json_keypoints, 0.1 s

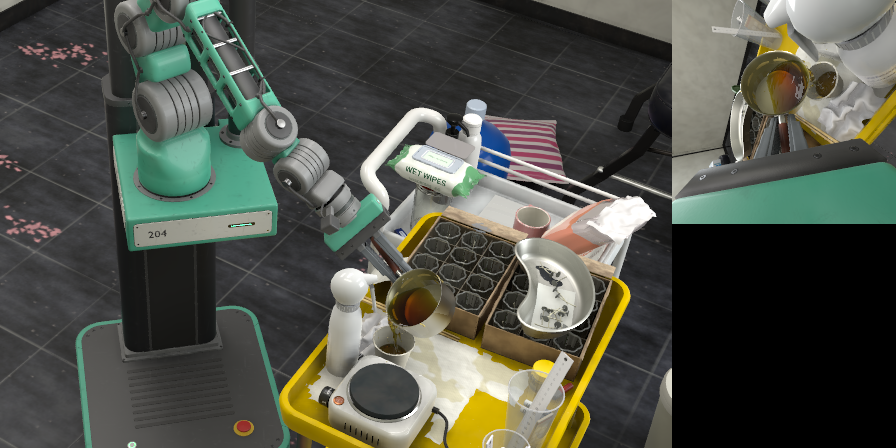R 482 338 135, 43 62 -66, 8 -75 -65, 15. Camera 1774 -199 1362, -74 23 -63, 25 97 7
{"arm": {"points": [430.3, 263.7, 213.5, 480.8, 351.1, 146.3, 483.7, 324.7, 123.4]}}

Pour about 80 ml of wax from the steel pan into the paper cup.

{"arm": {"points": [429.6, 263.5, 213.9, 481.1, 345.5, 142.2, 482.9, 330.5, 129.1]}}
